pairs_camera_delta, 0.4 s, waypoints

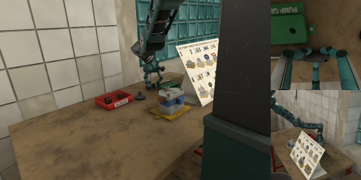R 103 -24 1009, 7 94 34, -99 12 -10, 33, tips 0 -23 150, 20 11 150, -25 15 151. Base. Camera 346, -8 -94 -34

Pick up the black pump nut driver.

position x=-1 y=-7 z=-2 grip=-17 thumb thumb_x=+0 thumb_y=+22 thumb_z=-11 index index_x=-31 index_y=-16 index_z=-20 middle middle_x=+36 middle_y=-21 middle_z=-24 | base forward=+0 left=+0 turn_left=+0.0
